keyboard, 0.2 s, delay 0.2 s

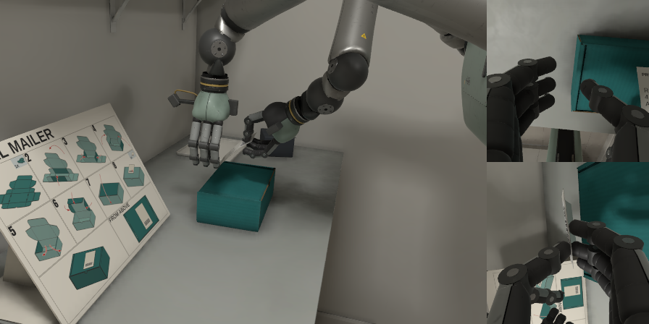R 33 284 973, -62 60 51, 62 77 -14, 0, tips 0 -5 142, 23 10 147, 0 9 143, -23 17 148. L -56 298 874, -3 100 0, 21 1 98, 26, tips 0 23 145, 23 -21 147, 0 -21 146, -23 -21 146. Base. Camera 1325, 2 33 94, 100 -7 0

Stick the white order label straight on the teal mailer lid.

R> d2 f23 w2 L> d7 f7 w19 x1
